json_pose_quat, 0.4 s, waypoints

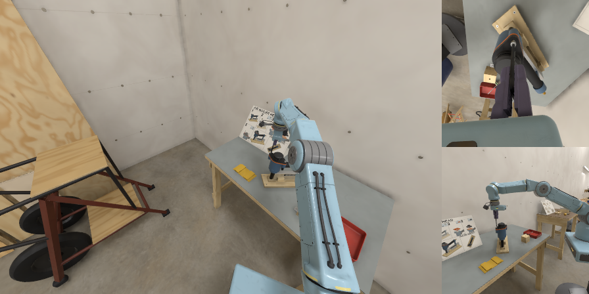R 728 156 1096, -1 -1 -100, 100 -2 -1, 4. Camera 20 214 1583, 73 27 -63, 34 -94 0
{"arm": {"position": [0.728, 0.156, 1.096], "rotation": [0.001, -0.715, -0.699, 0.006], "gripper": 0.004}}

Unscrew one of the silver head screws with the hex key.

{"arm": {"position": [0.726, 0.155, 1.094], "rotation": [0.001, -0.805, -0.594, 0.005], "gripper": 0.000}}
